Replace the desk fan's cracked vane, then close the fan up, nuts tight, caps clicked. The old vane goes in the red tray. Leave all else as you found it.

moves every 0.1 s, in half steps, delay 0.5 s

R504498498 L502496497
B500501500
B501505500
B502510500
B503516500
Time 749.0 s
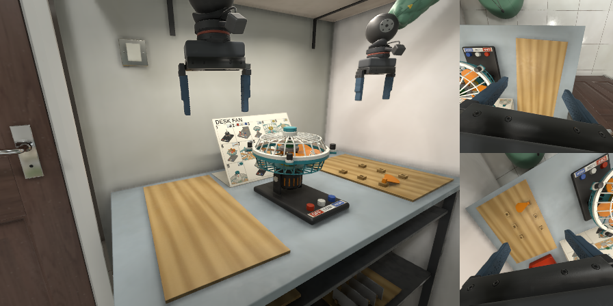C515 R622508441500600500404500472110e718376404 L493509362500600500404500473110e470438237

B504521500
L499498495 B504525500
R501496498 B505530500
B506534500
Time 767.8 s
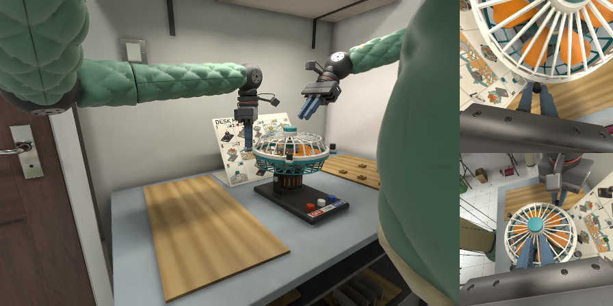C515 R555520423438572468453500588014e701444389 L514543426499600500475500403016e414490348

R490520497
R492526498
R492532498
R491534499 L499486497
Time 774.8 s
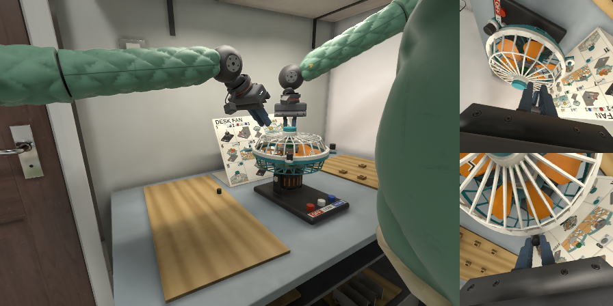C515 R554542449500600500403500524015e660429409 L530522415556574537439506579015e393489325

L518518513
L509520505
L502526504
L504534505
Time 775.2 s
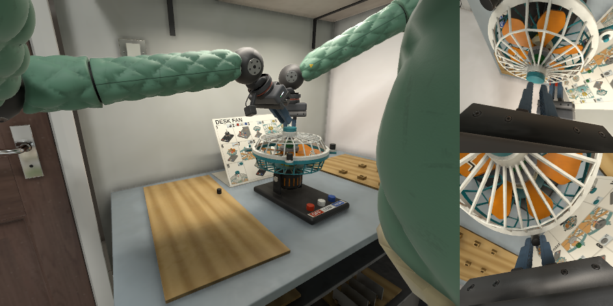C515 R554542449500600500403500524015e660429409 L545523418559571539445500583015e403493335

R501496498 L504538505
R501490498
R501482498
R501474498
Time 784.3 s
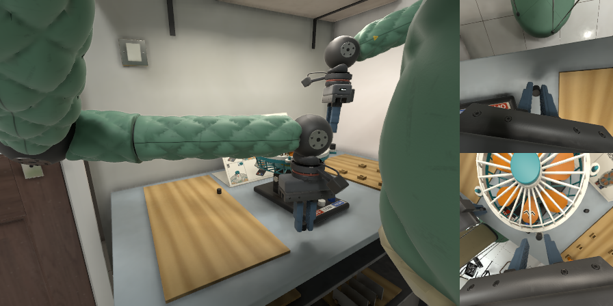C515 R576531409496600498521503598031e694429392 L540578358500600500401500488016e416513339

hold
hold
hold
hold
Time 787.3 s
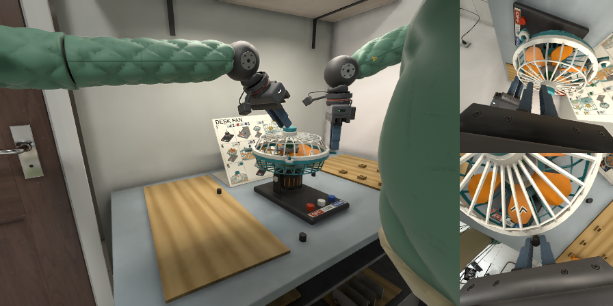C515 R578542409500600500525500597015e693436394 L539521408561573531451503587015e395480331

L512522500
L505524496
L507534495
R499494497 L505538496
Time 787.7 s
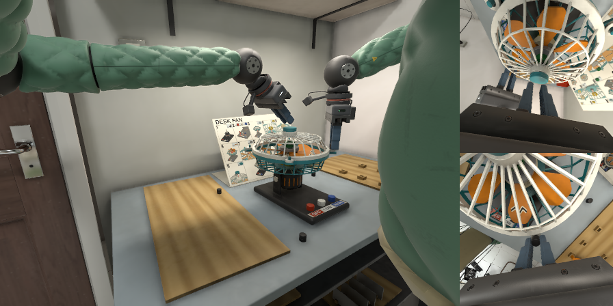C515 R578542409500600500525500597015e693436394 L546522417563571532454500589015e401483337

R499486497 L502538497
R499478497
R499470497
R499464497
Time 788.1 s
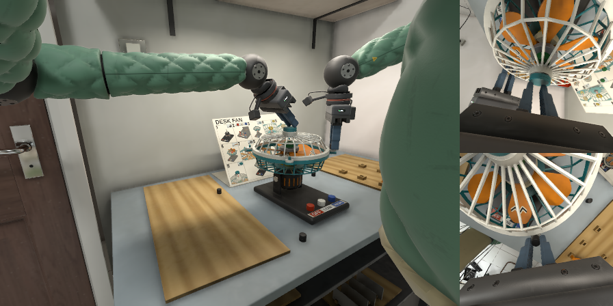C515 R578542409500600500525500597015e692436395 L549525418564569533454500589015e404486339

R499470497 L501538494496500507500
R500484500
hold
hold
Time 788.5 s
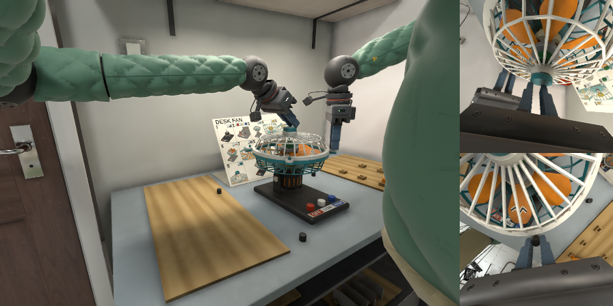C515 R578542409500600500525500597015e692437395 L550525418565568534454500589015e404487339

hold
hold
R502484497e498490499 L502524497e511494513
R510476494500504500500 L502510497e510486515
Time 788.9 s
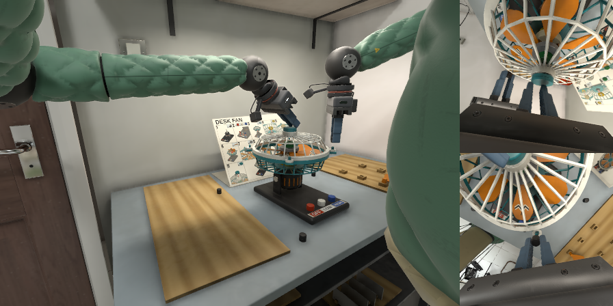C515 R578537409500600500525500597015e694435393 L550525417565568534454499589015e404487339

R536490489500516500500 L502490497492496507500e512486516
R564518481500532500500 L501472494484490507500e512480519
R575552478500550500500 L501466491468472507500e520466530
R575584478500562500500 L496472491453452510500
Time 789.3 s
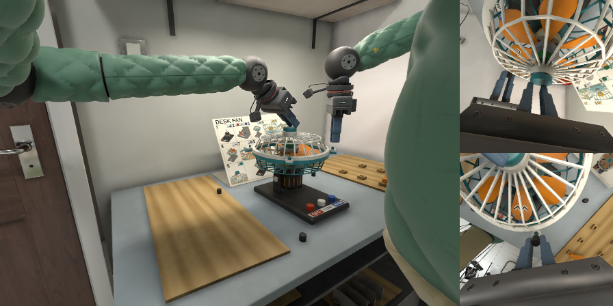C515 R578537409500600500525500597015e694434393 L550525418565568534454499589015e404486339

R559604481501564498500 L492484493444438514500
R545614486501564498500e506554501 L490486497440428516540e546456552
R529616489501564498500e491554511 L488488497443422518540e552454553
R520612493501560498500 L488488497449418521540e557454553
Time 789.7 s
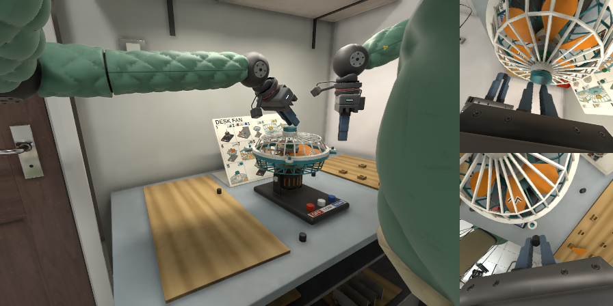C515 R585537408500600500537501593015e701435388 L550523418562572532451504587015e405484341

R510592494500544500500e494570510 L490496497454414524540e564464553
R505568496502528501500e500576500 L492502498462414526525e566470550
R503546495502516501500e502564497 L493510496470422529500e565474544
R500528496e498540499 L493512496478430526500
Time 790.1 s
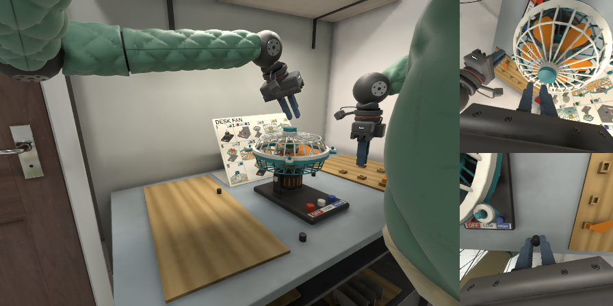C515 R600561404500600499579500562015e709449383 L548518417539589521414527544015e414471353

R498518496 L495516497487452518500
R497514498 L495520497494476510500
L495514497498492503500
R498500499
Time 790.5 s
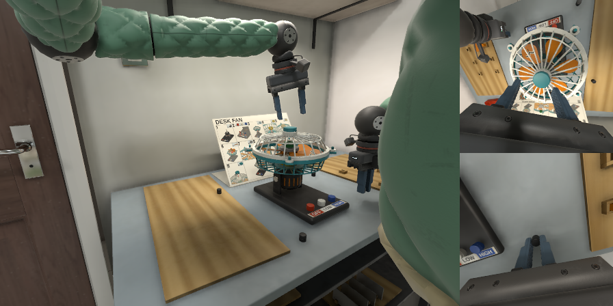C515 R602579404500600499593500537015e709460383 L547518418516598509403518485063e423465360

hold
L502498497500500500500
L501498498
hold
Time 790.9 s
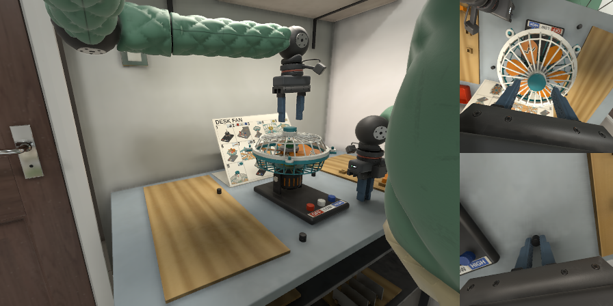C515 R602584404500600500594500535015e709466383 L546522417500600500414500449063e431462365

hold
hold
R499500497500500500516
hold
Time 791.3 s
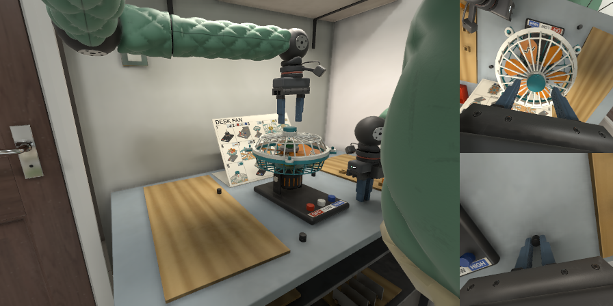C515 R602584404500600500594500535015e709466383 L546523417500600500414500449063e431462366

hold
hold
L498502496
L498512496
L498522496
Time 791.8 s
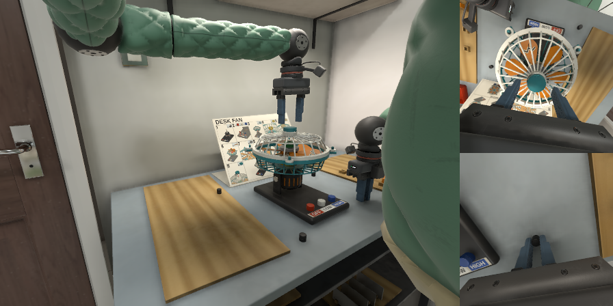C515 R602584404500600500594500535016e709466383 L546523418500600500414500449063e431462366

L498526499
L498526499
L499524497
L499516497
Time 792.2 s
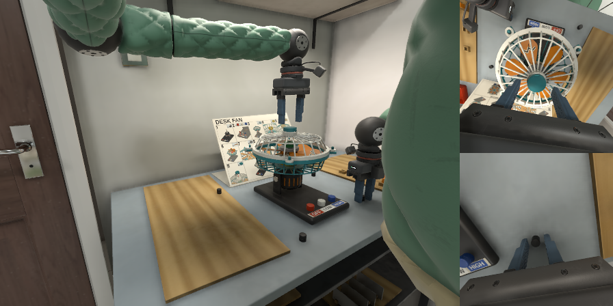C515 R602585404500600500594501535031e709466383 L546524418500600500414500449063e431463365

hold
R499496497
L498496496500500500469
hold
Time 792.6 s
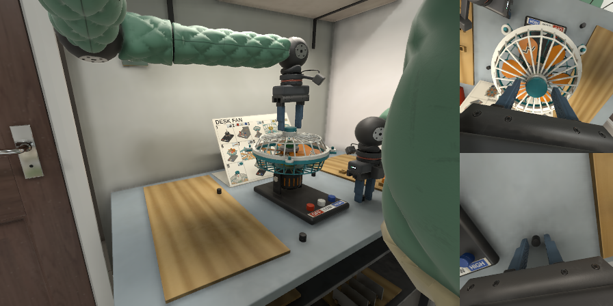C515 R602585404500600500594501535031e709466383 L546529418500600500414500449063e431467365

hold
hold
hold
hold
hold
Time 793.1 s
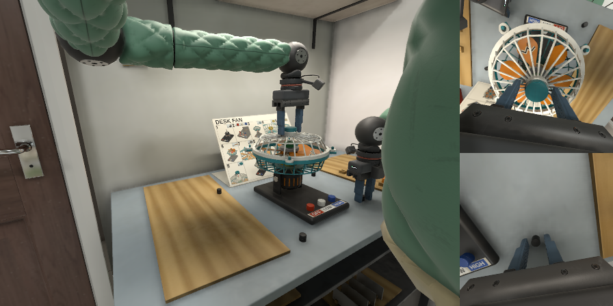C515 R602584404500600500594501535031e709466383 L546531418500600500414500449063e431467365

hold
R499482497 L499488497
R499464497501502498500 L499478497
R497436498501514498500 L499468497
R495414497500528500500 L496464495
R489392498500546500500e513466489 L482448487e489474496
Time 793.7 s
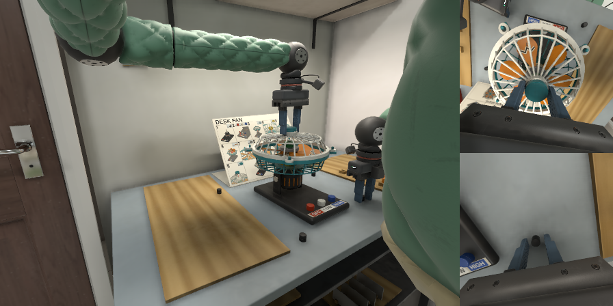C515 R602584404500600500594501535031e709466383 L546531418500600500414500449044e431467365

R480374502500562500500e508458498 L464432475e472468484
R466366506500570500500e493460508 L435424456e442464464
R451368509498574499513e477460519 L410428439e424468444
R432378514498572499500e458462541 L393442429e408476431
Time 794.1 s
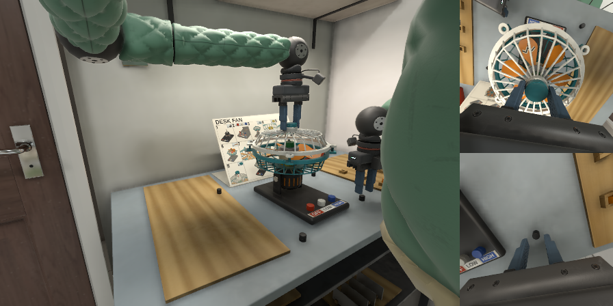C515 R602575404500600500596500528031e711463381 L546527418500600500414500449044e431466365

R416394518500570500500e435464557 L390462427e407490421
R398416525500572500500e411464574 L386484425e406500411
R383442527498572499500 L385512423e408510403
R372468530498572499500 L388538426
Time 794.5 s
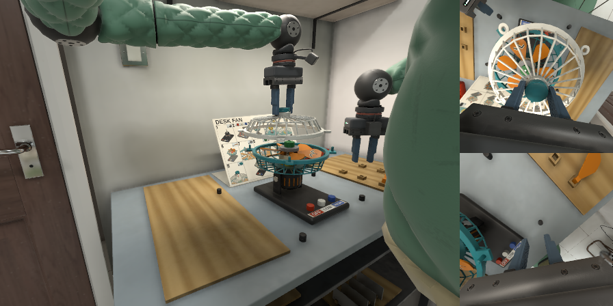C515 R595545405499600500597501475035e713453380 L533512409500600500414500449044e417456357

R369490531500570500500 L396558431
R385514528502562501500e379504566 L414580441500500500500
R405530521502550501500e396514553 L429598447
R440532512502528501500 L445612459
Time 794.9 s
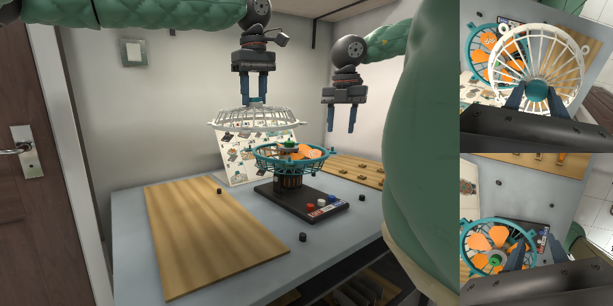C515 R575527411500600500571500430044e696445393 L510508394500600500414500449044e397455337

R475528504500510500500 L460620470e482556455
R497518501 L474630478e494558474
L483624486e502558485
L490608490e506552494
